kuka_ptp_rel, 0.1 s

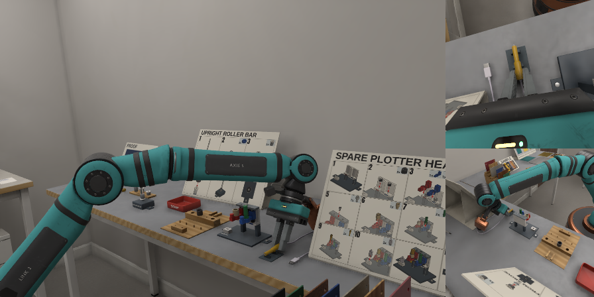R joints 16 38 62 -16 106 -33, 870 -289 19, -48 -14 -86, -29 96 0, 14. Camera 286 -1141 491, 45 88 -18, 88 -46 -8

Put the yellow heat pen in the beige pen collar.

PTP_REL {A1 0.22, A2 -0.77, A3 0.17, A4 1.15, A5 -1.18, A6 -0.11}
GRIP(0.0)
